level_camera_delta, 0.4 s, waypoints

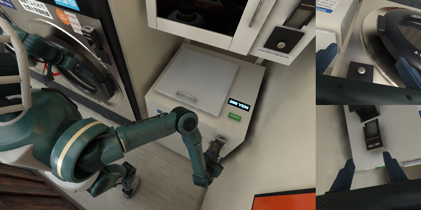R 264 874 221, 54 58 61, -75 -1 67, 54. L -371 514 513, 20 91 35, -87 0 50, 110. Camera 1719, -4 85 53, 100 5 0

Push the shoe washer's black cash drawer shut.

R497610499498499503500 L500505500500500500500
